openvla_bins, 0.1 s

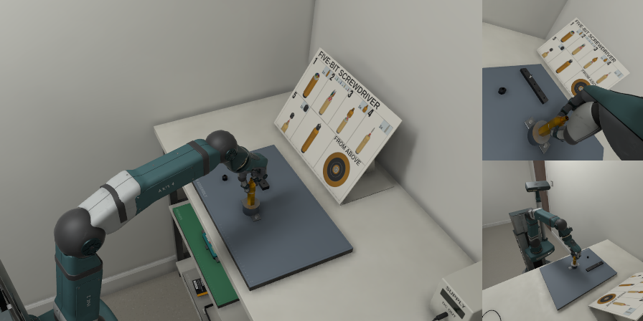R 29 66 1348, -1 74 67, 77 -42 48, 8, tips 15 31 125, 18 63 125, 6 45 69. Camera 1068, 1 -74 -67

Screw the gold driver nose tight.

128 128 128 128 128 128 19 126 120 130 126 136 130 128 128 128
